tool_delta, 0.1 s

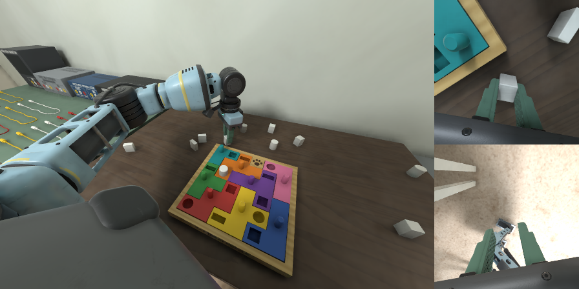R 395 265 -400, -1 100 1, -3 1 -100, 33. L 42 344 445, 0 100 0, -34 0 94, 23. Base. Head 40 40. Camera 375, 0 65 76, 100 0 0

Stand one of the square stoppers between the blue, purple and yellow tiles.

R500500500 L500492473500500502478
